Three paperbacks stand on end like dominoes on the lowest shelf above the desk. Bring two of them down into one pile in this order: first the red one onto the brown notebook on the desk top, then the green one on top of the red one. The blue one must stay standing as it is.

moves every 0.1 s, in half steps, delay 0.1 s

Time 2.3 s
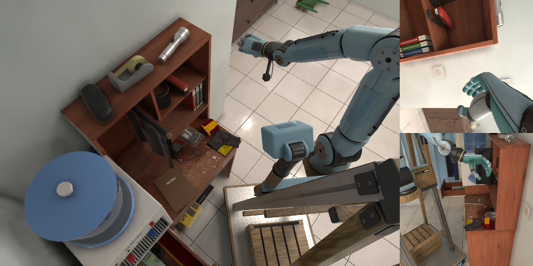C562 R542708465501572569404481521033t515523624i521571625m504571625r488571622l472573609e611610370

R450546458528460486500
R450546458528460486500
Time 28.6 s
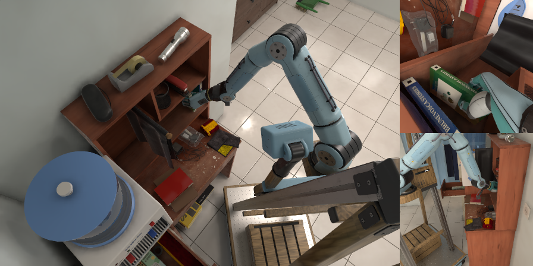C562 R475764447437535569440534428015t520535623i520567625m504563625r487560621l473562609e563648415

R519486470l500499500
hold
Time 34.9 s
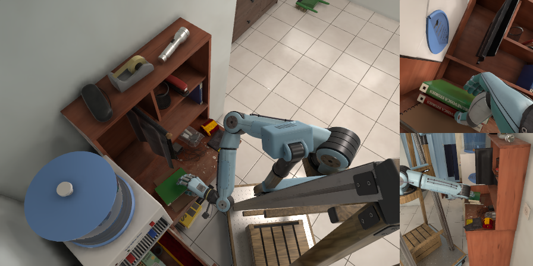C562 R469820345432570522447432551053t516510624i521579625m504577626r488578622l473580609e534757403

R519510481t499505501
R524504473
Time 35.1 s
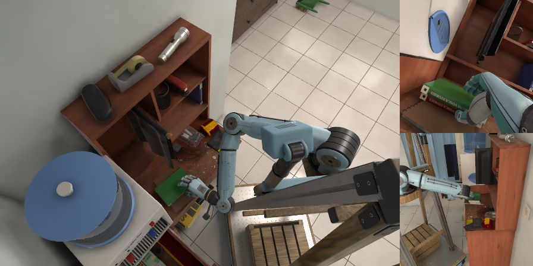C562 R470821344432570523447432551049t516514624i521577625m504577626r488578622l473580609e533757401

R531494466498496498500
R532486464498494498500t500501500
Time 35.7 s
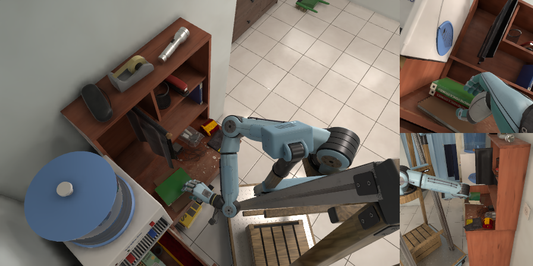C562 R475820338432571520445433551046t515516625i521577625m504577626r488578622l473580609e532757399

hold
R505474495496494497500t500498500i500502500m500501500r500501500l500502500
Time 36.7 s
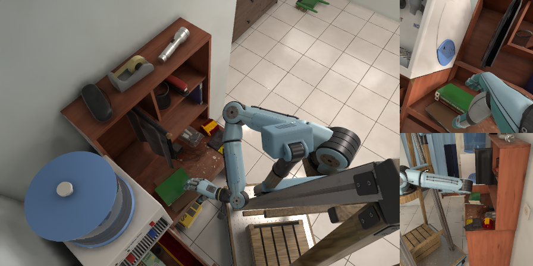C562 R483804333441581501430448549091t515494625i521600625m504599626r488600622l473597606e533744410

Ri500506499r500507500
Rl499505498
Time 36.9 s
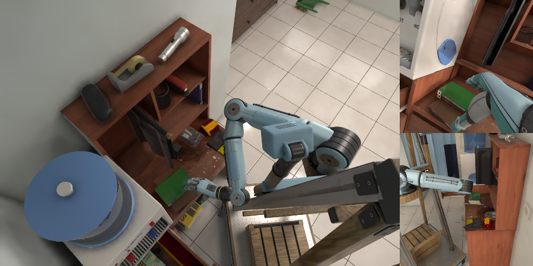C562 R484803333444583497428452550096t515489623i521603625m504606625r488605622l473602603e535744412

R500496498500500500500m500501500
hold
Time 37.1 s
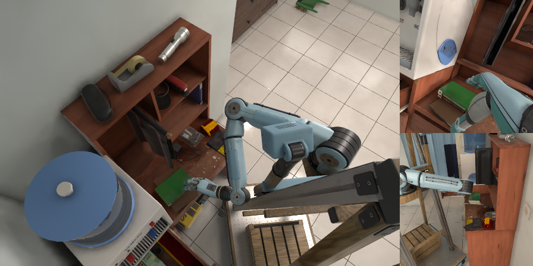C562 R484803332444583497427452550096t515488623i521604625m504607625r488607622l472603603e535744413

R500498498
hold
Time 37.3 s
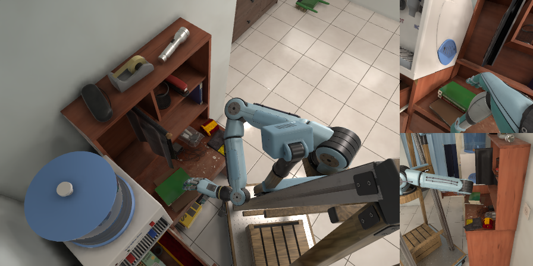C562 R484803332444583497428452550096t515487623i521604625m504607625r488607622l472603603e535744412

hold
hold
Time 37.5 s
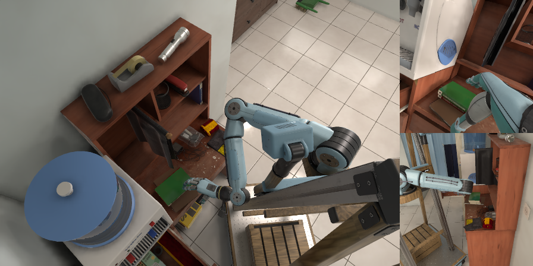C562 R484803332444583497428452550096t515487623i521604625m504607625r488607622l472603603e535744412

R500500500
hold
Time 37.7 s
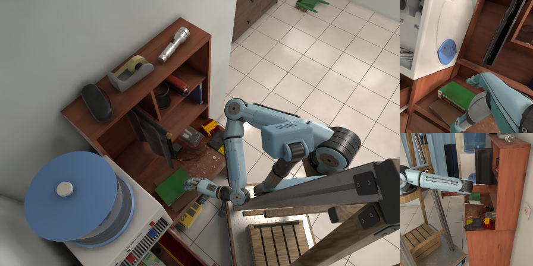C562 R483803332444583497428452550096t515487623i521604625m504607625r488607622l472603603e535744412

hold
hold
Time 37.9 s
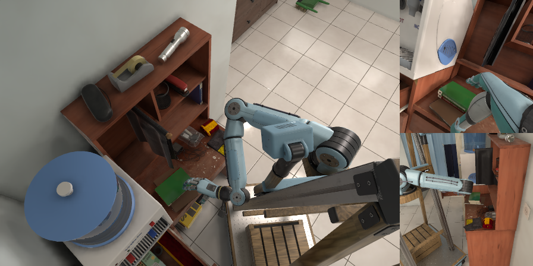C562 R483803333444583497428452550096t515487623i521604625m504607625r488607622l472603603e535744412

hold
hold
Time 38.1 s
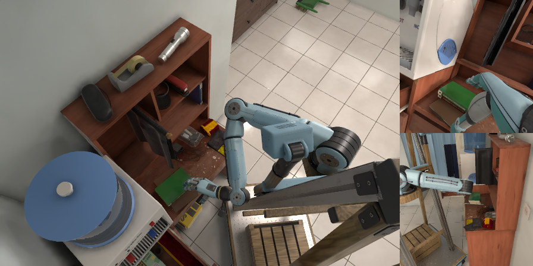C562 R483803333444583497428452550096t515487623i521604625m504607625r488607622l472603603e535744412

done
